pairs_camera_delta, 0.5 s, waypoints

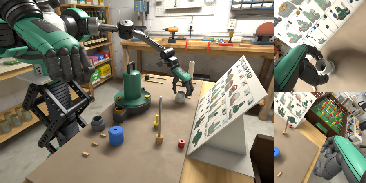R -140 -14 336, 3 90 44, 94 13 -32, 14, tips 18 26 107, 17 68 108, 7 43 74, -10 41 66, -22 39 60. L 236 8 840, 3 90 44, -76 -26 59, 51, tips 15 -14 124, 24 -79 125, 7 -80 125, -10 -40 66, -22 -39 59. Base. Camera 1254, -3 -90 -43

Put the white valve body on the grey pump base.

R: position x=+0 y=+0 z=+0 grip=+1 thumb thumb_x=+0 thumb_y=+0 thumb_z=+0 index index_x=+0 index_y=+0 index_z=+0 middle middle_x=+0 middle_y=+0 middle_z=-1 ring ring_x=+0 ring_y=+0 ring_z=+0 little little_x=+0 little_y=+0 little_z=+0 | L: position x=+0 y=+0 z=+0 grip=-15 thumb thumb_x=+0 thumb_y=-7 thumb_z=+0 index index_x=+0 index_y=+8 index_z=+0 middle middle_x=+0 middle_y=+10 middle_z=+0 little little_x=+0 little_y=+0 little_z=+0 | base forward=+0 left=+0 turn_left=+0.0
